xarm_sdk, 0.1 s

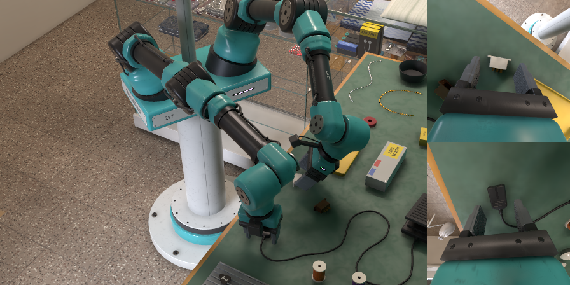R 840 -180 23, -8 12 -99, 73 68 3, 56. L 720 14 29, -33 -47 -82, -81 58 -1, 66. Camera 1705 -646 1183, -70 29 -66, 43 90 -6
right.set_servo_cartesian([840.4, -179.7, 22.9, 178.4, -8.3, 133.2])
right.set_gripper_position(506)
left.set_servo_cartesian([719.9, 14.1, 29.1, -179.2, -34.9, -125.9])
left.set_gripper_position(597)

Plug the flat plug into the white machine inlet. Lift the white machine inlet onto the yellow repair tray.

right.set_servo_cartesian([841.8, -179.3, 14.8, 178.4, -8.2, 133.2])
left.set_servo_cartesian([719.4, 13.8, 22.5, -179.2, -34.8, -126.0])
